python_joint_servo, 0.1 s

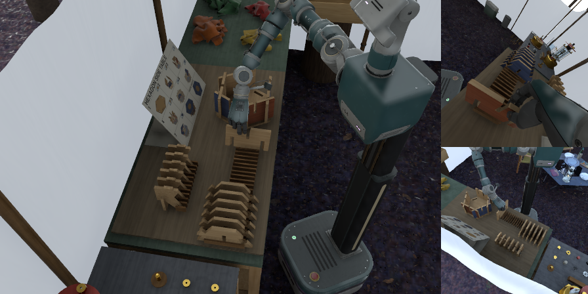R joints 52 93 -94 111 123 -27 -75, 329 -328 951, -1 0 -100, 50 87 0, 7, tips 15 35 125, 24 56 126, 6 56 125, -10 40 61, -21 39 56. Torso joints 862. Base. Camera 739 680 2191, -18 -60 -78, -94 34 -4
arm.servo_j([0.901, 1.617, -1.649, 1.943, 2.140, -0.479, -1.318])
arm.gripper.move(0.007)
arm.move_thumb(0.015, 0.035, 0.125)
arm.move_index(0.024, 0.056, 0.126)
arm.move_middle(0.006, 0.056, 0.125)
arm.move_ring(-0.010, 0.040, 0.061)
arm.move_little(-0.021, 0.039, 0.056)
torso.move(0.862)
base.move(0.000, 0.000, 0.000)

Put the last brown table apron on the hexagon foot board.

arm.servo_j([0.938, 1.706, -1.564, 2.030, 2.087, -0.578, -1.206])
arm.gripper.move(0.000)
arm.move_thumb(0.017, 0.055, 0.117)
arm.move_index(0.022, 0.046, 0.122)
arm.move_middle(0.005, 0.048, 0.121)
arm.move_ring(-0.010, 0.040, 0.058)
arm.move_little(-0.021, 0.039, 0.054)
